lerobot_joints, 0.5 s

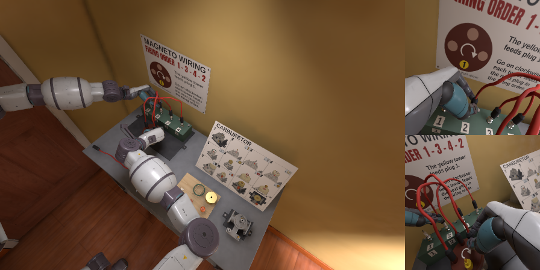R joints 94 6 -88 98 11 -81 143, 735 309 134, 39 64 -66, 85 -53 -1, 1, tips 21 44 153, 24 76 156, 9 56 78. L joints 109 71 -98 92 74 -20 79, 854 420 171, 35 -67 -66, -88 -48 2, 2, tips 20 -44 153, 23 -76 156, 9 -56 78. Torso joints 453. Base. Camera 454 -230 953, 45 34 -83, 68 -73 8
{"right_j1.pos": 93.9, "right_j2.pos": 6.0, "right_j3.pos": -87.5, "right_j4.pos": 97.6, "right_j5.pos": 11.5, "right_j6.pos": -80.8, "right_j7.pos": 143.0, "right_grip.pos": 1, "right_thumb_x.pos": 20.9, "right_thumb_y.pos": 44.2, "right_thumb_z.pos": 153.3, "right_index_x.pos": 24.1, "right_index_y.pos": 75.8, "right_index_z.pos": 155.6, "right_middle_x.pos": 8.9, "right_middle_y.pos": 55.6, "right_middle_z.pos": 78.4, "left_j1.pos": 109.5, "left_j2.pos": 70.8, "left_j3.pos": -97.6, "left_j4.pos": 92.4, "left_j5.pos": 74.0, "left_j6.pos": -19.7, "left_j7.pos": 78.6, "left_grip.pos": 2, "left_thumb_x.pos": 19.9, "left_thumb_y.pos": -43.6, "left_thumb_z.pos": 153.2, "left_index_x.pos": 23.5, "left_index_y.pos": -75.8, "left_index_z.pos": 155.9, "left_middle_x.pos": 9.1, "left_middle_y.pos": -56.0, "left_middle_z.pos": 78.4, "t1.pos": 452.7, "forward.pos": 0.0, "left.pos": 0.0, "turn_left.pos": 0.0}

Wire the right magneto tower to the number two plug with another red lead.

{"right_j1.pos": 92.5, "right_j2.pos": 5.4, "right_j3.pos": -89.1, "right_j4.pos": 95.1, "right_j5.pos": 9.7, "right_j6.pos": -78.6, "right_j7.pos": 144.2, "right_grip.pos": 0, "right_thumb_x.pos": 23.0, "right_thumb_y.pos": 64.0, "right_thumb_z.pos": 146.1, "right_index_x.pos": 27.0, "right_index_y.pos": 55.9, "right_index_z.pos": 148.5, "right_middle_x.pos": 8.9, "right_middle_y.pos": 55.6, "right_middle_z.pos": 78.6, "left_j1.pos": 107.0, "left_j2.pos": 69.5, "left_j3.pos": -97.9, "left_j4.pos": 90.7, "left_j5.pos": 72.2, "left_j6.pos": -17.3, "left_j7.pos": 79.9, "left_grip.pos": 0, "left_thumb_x.pos": 23.9, "left_thumb_y.pos": -66.2, "left_thumb_z.pos": 144.9, "left_index_x.pos": 27.7, "left_index_y.pos": -53.6, "left_index_z.pos": 147.6, "left_middle_x.pos": 9.1, "left_middle_y.pos": -56.0, "left_middle_z.pos": 79.2, "t1.pos": 453.0, "forward.pos": 0.0, "left.pos": 0.0, "turn_left.pos": 0.0}
